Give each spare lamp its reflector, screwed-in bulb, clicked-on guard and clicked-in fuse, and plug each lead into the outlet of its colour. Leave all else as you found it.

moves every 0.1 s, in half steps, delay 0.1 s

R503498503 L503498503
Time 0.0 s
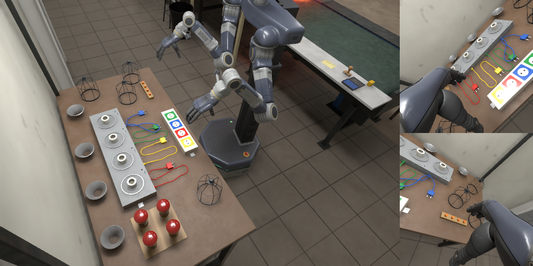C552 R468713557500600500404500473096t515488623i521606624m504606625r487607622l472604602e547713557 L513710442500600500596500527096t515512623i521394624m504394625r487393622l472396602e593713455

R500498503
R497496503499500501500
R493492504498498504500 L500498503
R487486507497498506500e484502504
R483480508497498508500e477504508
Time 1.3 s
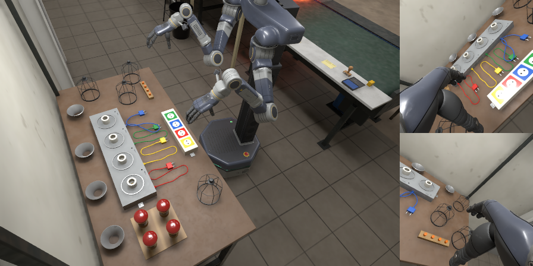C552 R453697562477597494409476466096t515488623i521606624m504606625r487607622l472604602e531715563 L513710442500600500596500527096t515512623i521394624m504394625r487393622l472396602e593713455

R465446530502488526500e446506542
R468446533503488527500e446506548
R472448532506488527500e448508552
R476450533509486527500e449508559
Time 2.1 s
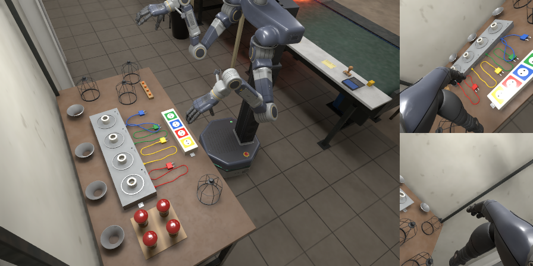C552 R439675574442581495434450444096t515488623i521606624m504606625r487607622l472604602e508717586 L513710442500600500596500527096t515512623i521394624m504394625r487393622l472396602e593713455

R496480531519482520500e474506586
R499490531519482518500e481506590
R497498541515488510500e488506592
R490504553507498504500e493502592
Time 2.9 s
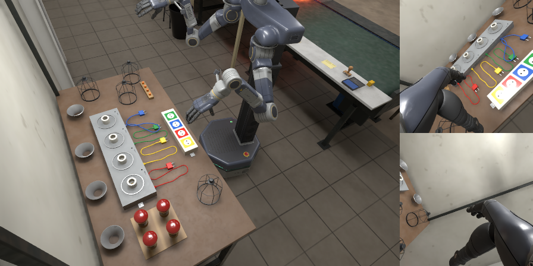C552 R434672593430572501451453426096t515488623i521606624m504606625r487607622l472604602e502719625 L513710442500600500596500527096t515512623i521394624m504394625r487393622l472396602e593713455

R500530564497506491500e532500583
R504536565497506489500e539500579
R508540564495506486500e543500575
R511542564493508484500e546500569
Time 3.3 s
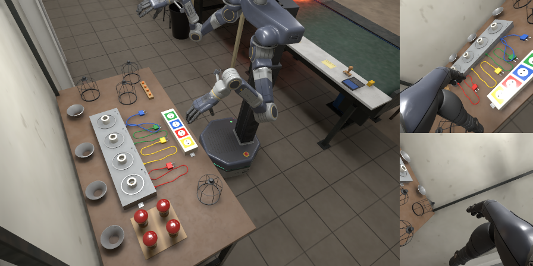C552 R434680607436576504444456429096t515488623i521606624m504606625r487607622l472604602e509719644 L513710442500600500596500527096t515512623i521394624m504394625r487393622l472396602e593713455

R514542561493508484500e549500561
R517542558492508486500e552500555
R521542557489510486500e555500550
R524542554488510484500e555498544
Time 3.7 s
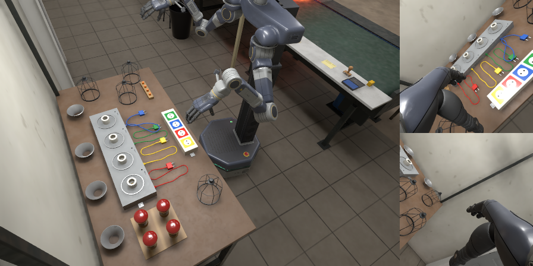C552 R437690620445584503435460435096t515488623i521606624m504606625r487607622l472604602e520719658 L513710443500600500596500527096t515512623i521394624m504394625r487393622l472396602e593713455

R525540550488508484500e554496537
R526538547489508486500e553498533
R524536543488510487500e550498527
R526532539488510487500e548498521
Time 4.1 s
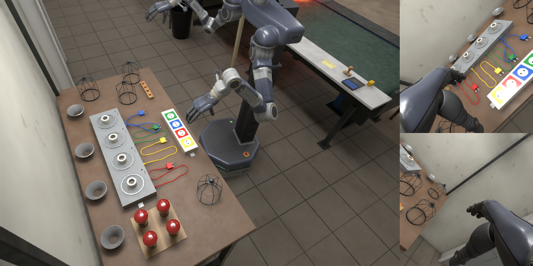C552 R442699631455589498426462444096t515488623i521606624m504606625r487607622l472604602e532719667 L513710443500600500596500527096t515512623i521394624m504394625r487393622l472396602e593713455

R527530535488510487500e545498518
R525526532488508490500e542498515
R522522526489508491500e536498512
R521520522489506491500e531498509
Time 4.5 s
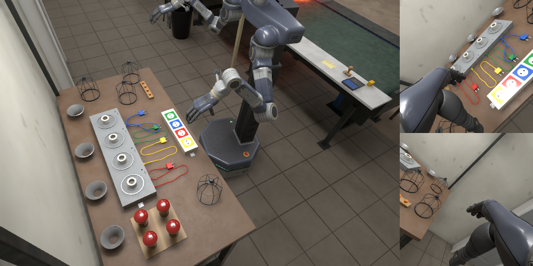C552 R448706639463593492419464453096t515488623i521606624m504606625r487607622l472604602e543719671 L513710443500600500596500527096t515512623i521394624m504394625r487393622l472396602e593713455

R518518519490506493500e527500508
R515514516493506496500e521498505
R514508512494504497500e517498503
R510506507497502497500e510498502
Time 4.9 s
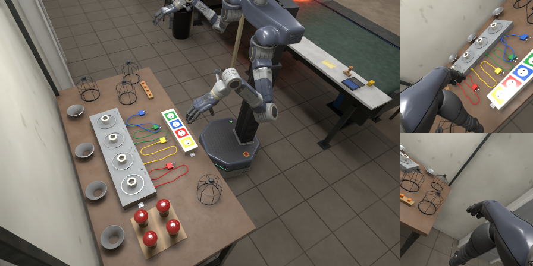C552 R452711643467594487415465460096t515488623i521606624m504606625r487607622l472604602e549719672 L513710443500600500596500527096t515512623i521394624m504394625r487393622l472396602e593713455

R505504506e504498502
R503500503499500499500
hold
hold
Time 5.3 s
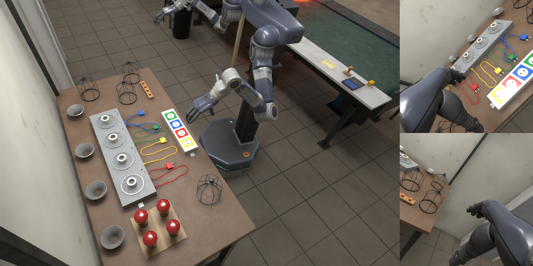C552 R453712644469594486414466461096t515488623i521606624m504606625r487607622l472604602e551719673 L513710443500600500596500527096t515512623i521394624m504394625r487393622l472396602e593713455

hold
hold
hold
R504498502
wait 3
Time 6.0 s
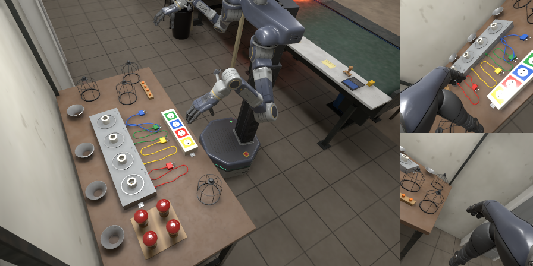C552 R453711644469594486414466461096t515488623i521606624m504606625r487607622l472604602e551719673 L513710443500600500596500527096t515512623i521394624m504394625r487393622l472396602e593713455

B502501501
B508503503
B517506507
B526509511
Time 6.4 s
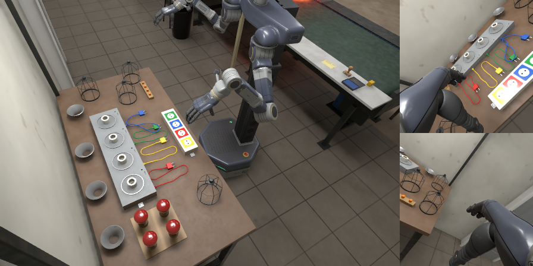C552 R451711643469594485415466461096t515488623i521606624m504606625r487607622l472604602e549719672 L513709441500600500596500527096t515512623i521394624m504394625r487393622l472396602e592713454

B534512515
B542515518
B548518520
B552520522
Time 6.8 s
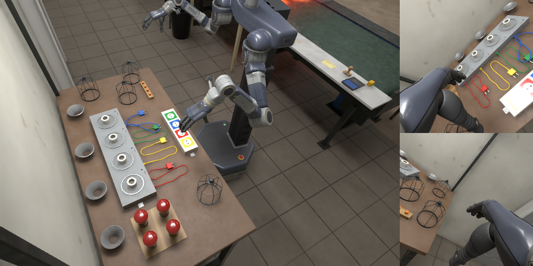C552 R433711625470594484417466457096t515488623i521606624m504606625r487607622l472604602e532719661 L504710427500600500595500532096t515512623i521394624m504394625r487393622l472396602e584713445

B555521523
B557521524
B558521525
B557521525
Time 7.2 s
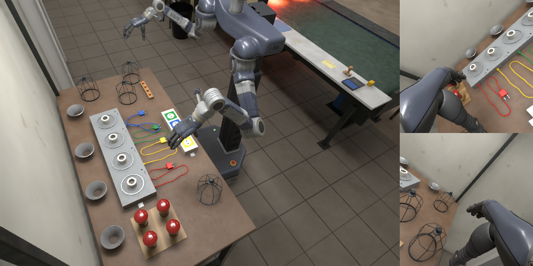C552 R412712601471594482419466451096t515488623i521606624m504606625r487607622l472604602e506719641 L495710408500600500593500538096t515512623i521394624m504394625r487393622l472396602e573713429

R504498502 B554520523
B549518521
B544516519
B537514516
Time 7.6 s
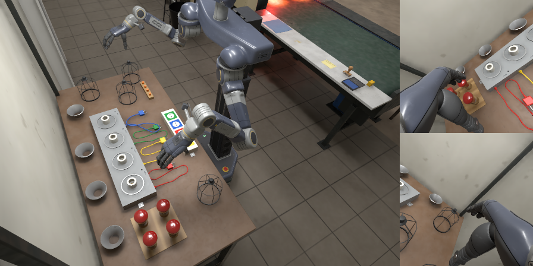C552 R387712570473594480424466445096t515488623i521606624m504606625r487607622l472604602e481719619 L485710384500600500589500545096t515512623i521394624m504394625r487393622l472396602e563713413

B530511512
B521507509
B512504505
hold
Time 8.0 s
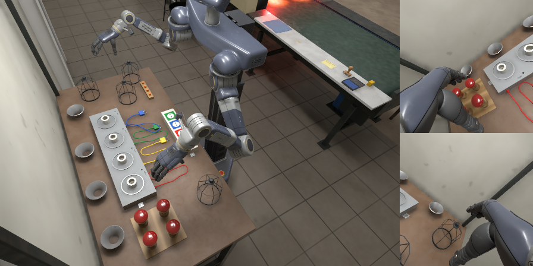C552 R378711556473594479425466443096t515488623i521606624m504606625r487607622l472604602e467719606 L482710373500600501588500548096t515512623i521394624m504394625r487393622l472396602e557713404

hold
hold
hold
hold
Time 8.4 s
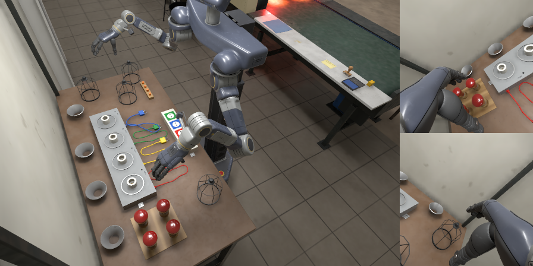C552 R378711556473594479426466443096t515488623i521606624m504606625r487607622l472604602e466719605 L483710373500600500588500548096t515512623i521394624m504394625r487393622l472396602e557713403

hold
hold
hold
hold
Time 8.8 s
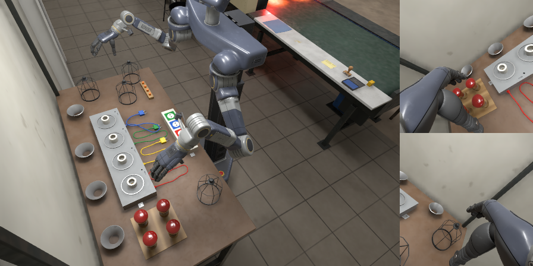C552 R377712555473594479426466443096t515488623i521606624m504606625r487607622l472604602e466719605 L482710373500600500588500548096t515512623i521394624m504394625r487393622l472396602e557713403

hold
R500500500i501500500m501500500r500484501l500495502
Ri502500500r500456492l502471507 L500500500
Ri502500500m502500500r502439465l506443491
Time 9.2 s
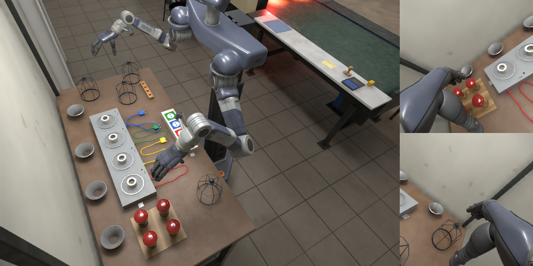C552 R377712555473594479426466443096t515488623i522605624m504606625r487596623l472600604e466719605 L482710373500600500588500548096t515512623i521394624m504394625r487393622l472396602e557713403

Rr503454448l507443463
Rl504469455
Rr501497482l500493469
Rl500500490
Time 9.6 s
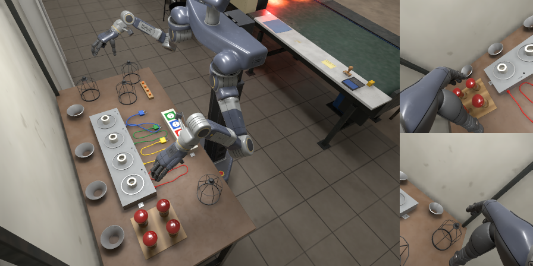C552 R377712555473594479426466443096t515488623i523606624m506606625r490539571l478538567e466719605 L482710373500600500588500548096t515512623i521394624m504394625r487393622l472396602e557713403

Rt500502501i500496501m500498500r500501496l501501495
R499504493500502500500t500511501i500486501m500489500r500501496
R496512484499506501500t500511501i500486501m500488500
R494518479497508503500t500513500i501489500m500488500
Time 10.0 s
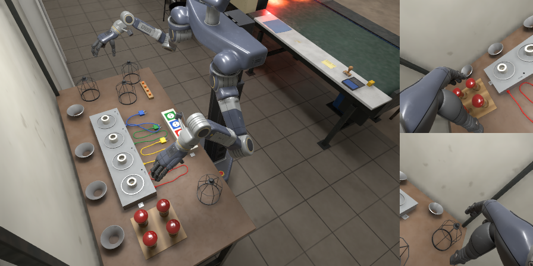C552 R376712554473594479425466444087t515495624i523595626m506599625r490540567l479539560e466719605 L482710373500600500588500548096t515512623i521394624m504394625r487393622l472396602e557713403

R492522474498508504500t500512500i501489500m500488500
R490528466500512503500t500513500i500489500m500488500
R486534456498516504500t500514500i500489500m500488500
R484538451497516506500t500512500i500488500m500488500
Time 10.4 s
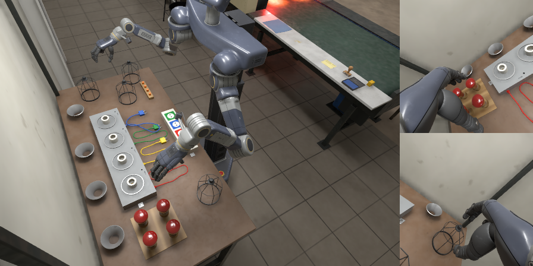C552 R374718547469593481421464450057t515510624i524581626m506584625r490540566l479539559e466724600 L482710373500600500588500548096t515512623i521394624m504394625r487393622l472396602e557713403

R483540450497516506500t500510500i500495500m500488500
R483540450497516506500t500502500i500495500m500495500
R483540450497518506500t500502500m500496500
R482540451498518504500
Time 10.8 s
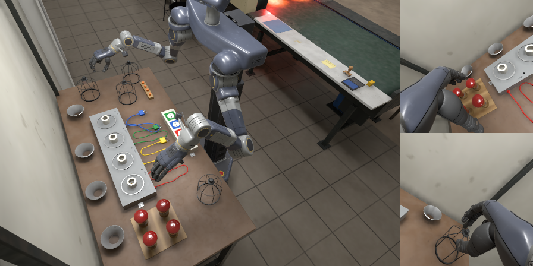C552 R369727536463591483417459461037t515520624i524572626m506572625r490540566l479539559e466731590 L482710373500600500588500548096t515512623i521394624m504394625r487393622l472396602e557713403

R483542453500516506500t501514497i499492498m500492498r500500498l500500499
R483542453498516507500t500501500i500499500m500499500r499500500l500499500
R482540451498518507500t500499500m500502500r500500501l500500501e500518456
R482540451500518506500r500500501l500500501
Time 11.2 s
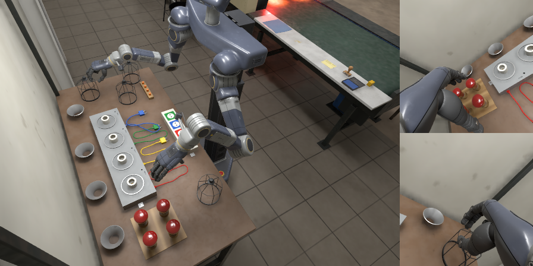C552 R365736525458590486414456473027t516526624i524568625m506568625r490540566l479539559e467737579 L482710373500600500588500548096t515512623i521394624m504394625r487393622l472396602e557713403

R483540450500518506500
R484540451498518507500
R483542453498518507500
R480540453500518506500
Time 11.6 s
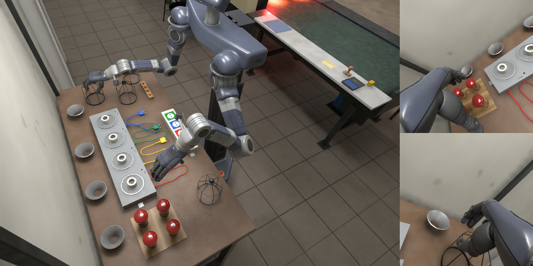C552 R361746513453588492413452485032t515523624i524570626m506571625r490540566l479539560e465739570 L482710373500600500588500548096t515512623i521394624m504394625r487393622l472396602e557713403

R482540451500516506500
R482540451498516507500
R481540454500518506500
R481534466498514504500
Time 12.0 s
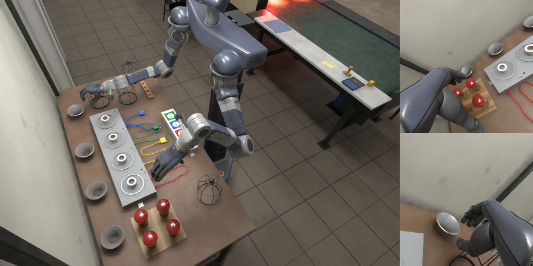C552 R357754504449586497414449495032t515523624i524570626m506571625r490540566l479539560e459739563 L482710373500600500588500548096t515512623i521394624m504394625r487393622l472396602e557713403

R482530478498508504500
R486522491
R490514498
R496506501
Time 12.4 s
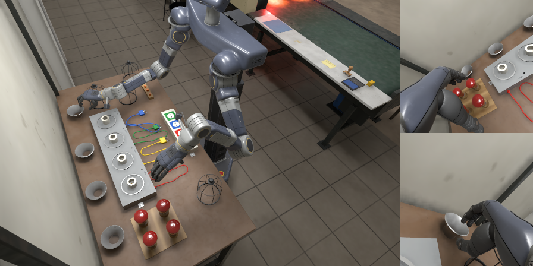C552 R352761498447585501415447501032t515523624i524570626m506571625r490540566l479539560e453737559 L482710373500600500588500548096t515512623i521394624m504394625r487393622l472396602e557713403

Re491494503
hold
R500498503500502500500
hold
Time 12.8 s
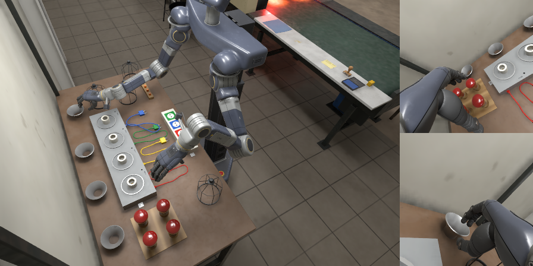C552 R352762498447585501415447501032t515523624i524570626m506571625r490540566l479539560e452736559 L482710373500600500588500548096t515512623i521394624m504394625r487393622l472396602e557713403

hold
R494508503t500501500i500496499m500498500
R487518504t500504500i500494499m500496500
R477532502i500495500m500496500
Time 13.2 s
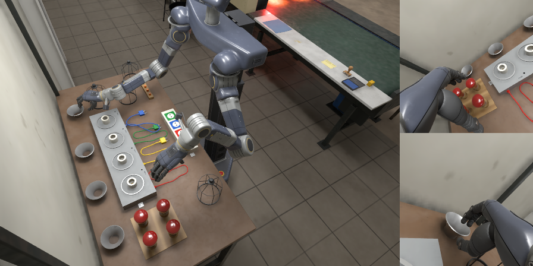C552 R351763498447585501415447501030t515524624i524568625m506570625r490540566l479539560e451736559 L482710373500600500588500548096t515512623i521394624m504394625r487393622l472396602e557713403

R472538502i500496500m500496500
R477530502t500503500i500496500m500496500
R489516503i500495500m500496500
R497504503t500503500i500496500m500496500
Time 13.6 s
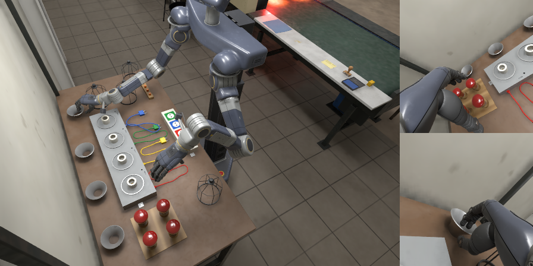C552 R345770498447585501415447501020t515528624i524562625m506564625r490540566l479539560e447734557 L482710373500600500588500548096t515512623i521394624m504394625r487393622l472396602e557713403

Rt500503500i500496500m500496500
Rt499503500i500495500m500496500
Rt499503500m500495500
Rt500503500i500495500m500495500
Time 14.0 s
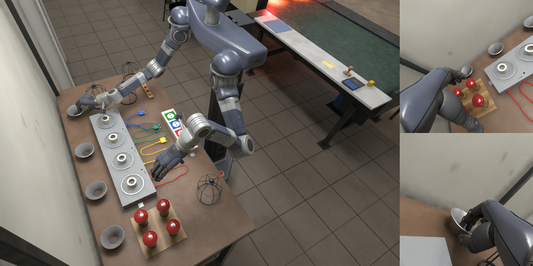C552 R345770498447585501415447501011t515531624i524556625m506559625r490540566l479539560e447734557 L482710373500600500588500548096t515512623i521394624m504394625r487393622l472396602e557713403

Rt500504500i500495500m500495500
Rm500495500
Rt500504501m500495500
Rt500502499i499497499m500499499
